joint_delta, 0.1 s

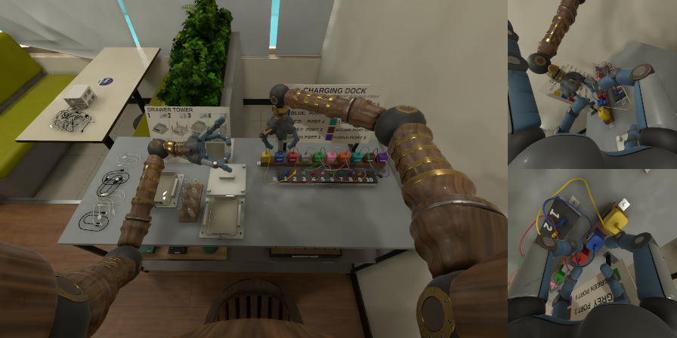R joints 23 78 -100 70 79 -83 54, 786 -133 144, -3 -11 -99, 100 -9 -2, 55, tips 0 -37 179, 45 -1 178, 0 37 179, -44 0 178. L joints 56 25 -59 91 110 -85 13, 641 93 286, 1 -100 0, -100 -1 0, 40, tips 0 30 163, 146 0 158, 0 -30 163, -146 0 158. Torso joints 512. Base. Head 0 54. Camera 111 1 886, 58 0 -81, 0 -100 0

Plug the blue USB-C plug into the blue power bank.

R517539514548529467519501t500500500i495500501m500500500r505500501 L500501502499506494499501t500500500i500500500m500499500r500500500 B500500500 E500500
